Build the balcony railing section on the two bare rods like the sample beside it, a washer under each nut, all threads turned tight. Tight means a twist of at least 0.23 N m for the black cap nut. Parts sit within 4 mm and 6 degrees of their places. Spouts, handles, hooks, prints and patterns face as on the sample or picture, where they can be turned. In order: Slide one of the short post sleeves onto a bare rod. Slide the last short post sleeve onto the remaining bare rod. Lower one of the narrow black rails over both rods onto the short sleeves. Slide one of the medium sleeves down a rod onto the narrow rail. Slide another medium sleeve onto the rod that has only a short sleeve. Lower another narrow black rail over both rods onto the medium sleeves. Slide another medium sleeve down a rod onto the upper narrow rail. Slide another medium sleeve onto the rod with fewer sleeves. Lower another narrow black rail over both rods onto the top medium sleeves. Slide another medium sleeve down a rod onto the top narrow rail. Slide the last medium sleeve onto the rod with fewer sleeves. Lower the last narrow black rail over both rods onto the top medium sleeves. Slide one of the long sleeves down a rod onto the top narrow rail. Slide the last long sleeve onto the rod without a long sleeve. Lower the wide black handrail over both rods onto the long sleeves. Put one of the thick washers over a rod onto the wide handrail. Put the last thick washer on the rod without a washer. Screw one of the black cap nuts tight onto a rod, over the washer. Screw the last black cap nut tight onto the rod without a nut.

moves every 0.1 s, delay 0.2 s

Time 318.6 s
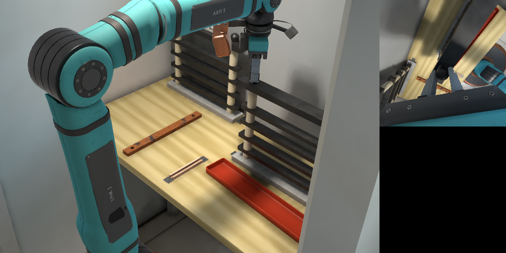C535 R544665539500600500483500402027

R500499499500568500500
R499499499500568500500
R499499499500568500500
R499499499500567500500
R499499499500567500500
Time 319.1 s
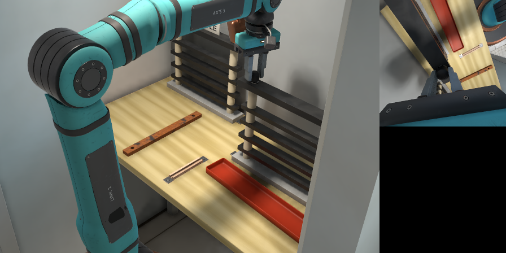C535 R544665540500600500406500466027

R499499499500567500500
R499499499500568500500
R499499499500568501500
R499499499500567501500
R498499499500567501500
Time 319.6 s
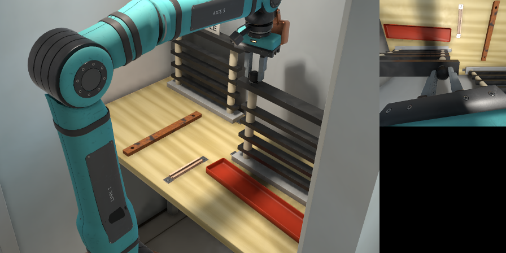C535 R544665540500600500424500565027

R498499499500567500500
R498499499500567500500
R498499500500567500500
R498499500500567500500
R498499500500568500500
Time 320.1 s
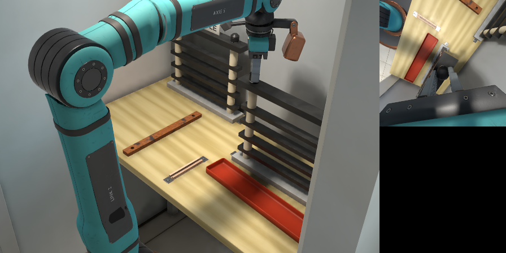C535 R544665539500600500517500599027

R498499500500568500500
R499499500501567500500
R499499500501567500500
R499499500500567500500
R499499500500567500500
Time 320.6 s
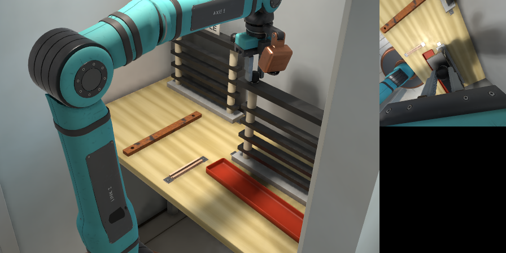C535 R544666539500600500594500535027

R499499500500564500500
R499499500500544500500
R499499500500522500500
hold
hold
